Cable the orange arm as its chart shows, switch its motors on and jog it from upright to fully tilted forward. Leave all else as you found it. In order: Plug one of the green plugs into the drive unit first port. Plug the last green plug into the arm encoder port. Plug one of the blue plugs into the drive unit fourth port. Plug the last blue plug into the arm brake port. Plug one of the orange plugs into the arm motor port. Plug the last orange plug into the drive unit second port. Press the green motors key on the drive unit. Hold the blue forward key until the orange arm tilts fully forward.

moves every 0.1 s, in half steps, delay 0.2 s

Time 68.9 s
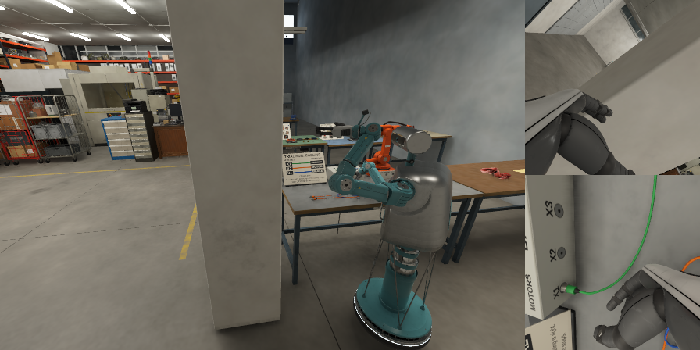C521 R682687704417520552525597503015t515526624i516568625m506544574e736691620 L583550541460494592591482538096t515512623i521394624m504394625e589607485

R487494466513468482500
R487494466514468484500
R486492464515468486500
R485494465515468486500
R485494465518468487500
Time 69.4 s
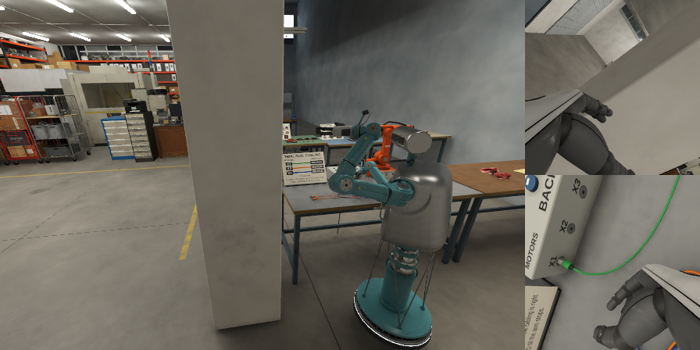C521 R678686694409529530536590523015t515526624i516568625m506544574e742691622 L583550541460494592591482538096t515512623i521394624m504394625e589607485

R485494465518468487500e526492507
R484494463517468489500
R486494464517468489500
R484494463520468490500
R485494465521468492500
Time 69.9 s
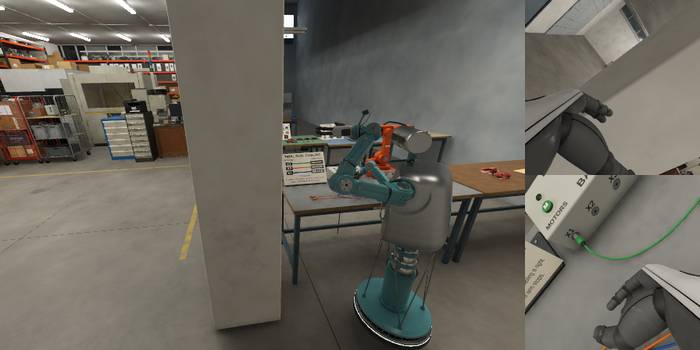C521 R674684685407536511537581545015t515526624i516568625m506544574e748689623 L583550541460494592591482538096t515512623i521394624m504394625e589606485

R484496463521468494500
R484494463521468494500
R484496463520468495500
R484496463521468496500
R486496463521468498500
